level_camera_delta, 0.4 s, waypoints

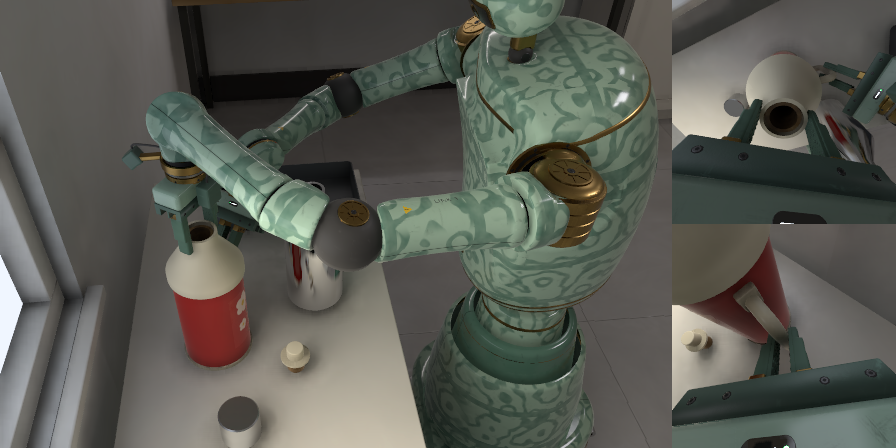R -213 850 875, -35 72 -60, -86 -1 50, 13. L -216 696 776, 0 100 0, 46 0 89, 56. Base. Camera 1688, 0 66 75, 100 0 0

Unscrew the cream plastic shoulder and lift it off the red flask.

R500500501501500500487 L501500499500500500515 B500500500
